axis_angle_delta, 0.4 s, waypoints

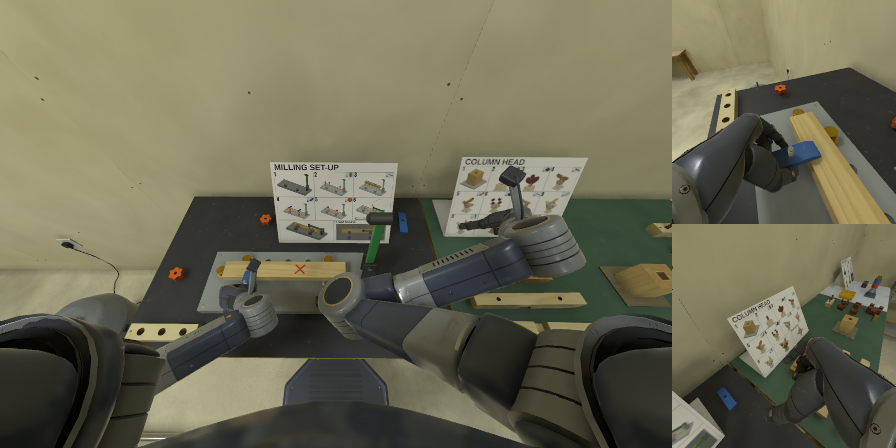R 417 -343 290, 54 19 -82, 33 -94 0, 51, tips 15 0 124, 15 89 125, 6 44 74, -10 40 66, -21 39 60. L 347 280 42, 53 0 -85, 0 -100 0, 17, tips 17 -24 124, 16 -67 125, 6 -45 63, -10 -42 56, -22 -42 51. Base. Head 0 54. Camera 104 1 716, 58 0 -81, 0 -100 0

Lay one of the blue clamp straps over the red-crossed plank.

right position: 4.0 0.0 -4.0; rotation: -0.26 0.41 0.88 29.1; gripper: 3.7; thumb: 0.0 1.2 0.0; index: 0.0 -0.8 0.0; middle: 0.0 0.0 0.1; ring: 0.0 0.0 0.0; little: 0.0 0.0 0.0
left position: 0.0 0.0 1.2; rotation: 0.49 0.09 0.87 0.1; gripper: 3.6; thumb: -0.1 1.3 0.0; index: 0.0 -1.5 0.0; middle: 0.0 0.2 0.7; ring: 0.0 0.3 0.5; little: 0.0 0.1 0.3
base: -0.1 0.1 0.0
